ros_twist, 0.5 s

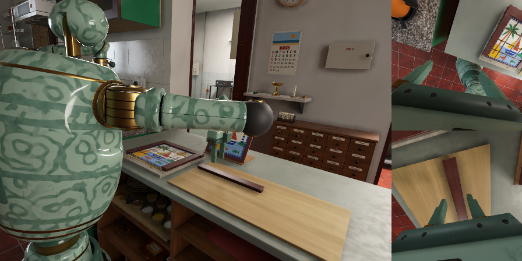R 484 -307 83, 0 0 -100, 99 -12 0, 47. L 400 304 294, 0 0 -100, 0 -100 0, 110. Base. Camera -279 -662 413, 82 50 -26, 53 -84 6

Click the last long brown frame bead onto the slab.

right_twist: {linear: {x: -0.005, y: -0.041, z: -0.019}, angular: {x: 0.00, y: 0.00, z: 0.00}}
right_gripper: {position: 0.047}
left_twist: {linear: {x: 0.000, y: 0.000, z: 0.000}, angular: {x: 0.00, y: 0.00, z: 0.00}}
left_gripper: {position: 0.110}
cmd_vel: {linear: {x: 0.000, y: 0.000}, angular: {z: 0.000}}
